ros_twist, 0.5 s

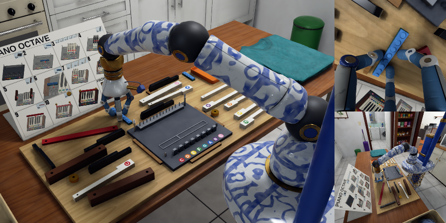R 620 190 36, -1 -1 -100, -3 100 -1, 30, tips 0 -23 146, 20 11 147, -20 11 147. Base. Camera -248 689 765, 62 -51 -59, -64 -76 -2

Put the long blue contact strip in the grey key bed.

twist: {linear: {x: 0.001, y: 0.000, z: -0.001}, angular: {x: 0.01, y: -0.01, z: -0.02}}
gripper: {position: 0.025}
thumb: {thumb_x: 0.000, thumb_y: 0.006, thumb_z: 0.000}
index: {index_x: -0.009, index_y: -0.003, index_z: 0.000}
middle: {middle_x: 0.009, middle_y: -0.003, middle_z: 0.000}
cmd_vel: {linear: {x: 0.000, y: 0.000}, angular: {z: 0.000}}
